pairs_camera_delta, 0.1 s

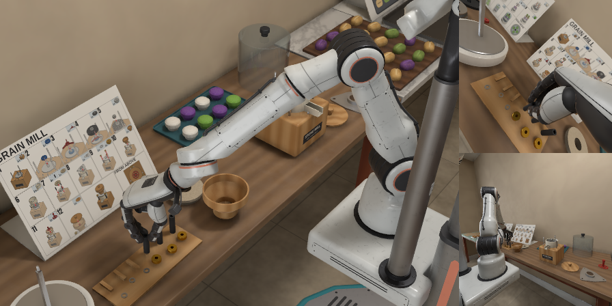R -210 205 1640, -2 78 63, -96 -19 21, 5, tips 21 51 176, 34 78 178, 9 77 178, -14 57 87, -30 57 78. Base. Camera 1275, 1 -78 -63

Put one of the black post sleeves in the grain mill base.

position x=+0 y=-12 z=-10 grip=-5 thumb thumb_x=+1 thumb_y=+7 thumb_z=-2 index index_x=-1 index_y=-5 index_z=-2 middle middle_x=+0 middle_y=-3 middle_z=-1 ring ring_x=+0 ring_y=+1 ring_z=-4 little little_x=+0 little_y=+1 little_z=-3 | base forward=+0 left=+0 turn_left=+0.0
